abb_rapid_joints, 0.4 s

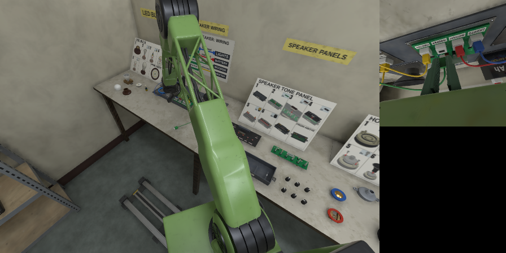R joints -3 51 104 -82 29 133, 940 -70 53, 33 -47 -82, 81 58 0, 15. Torso joints 665. Base. Camera 15 171 785, 65 -20 -74, -29 -96 0
MoveAbsJ [-3.1,50.6,104.3,-82.0,29.3,133.0], vmax, fine, tool0;
g_MoveTo 14.8;
Set_torso [664.7];
Set_base [0.0,0.0,0.0];

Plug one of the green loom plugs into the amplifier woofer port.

MoveAbsJ [-3.1,51.6,104.1,-83.5,29.2,134.7], vmax, fine, tool0;
g_MoveTo 0.0;
Set_base [0.0,-0.2,0.0];
